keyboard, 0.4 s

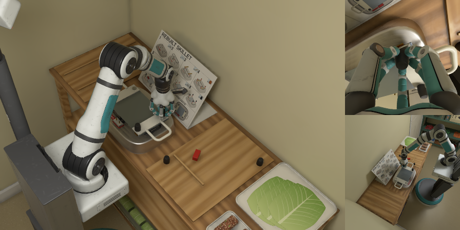R 7 1435 1274, 0 100 0, -67 0 -75, 27, tips 0 -23 147, 20 -6 148, 12 16 147, -13 17 148, -21 -8 148. Base. Camera 1556, 3 75 66, 100 -4 0

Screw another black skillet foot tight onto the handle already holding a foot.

> e23 x19 thumb 0 21 -10 index -27 9 -15 middle -13 -18 -15 ring 16 -22 -15 little 26 9 -17
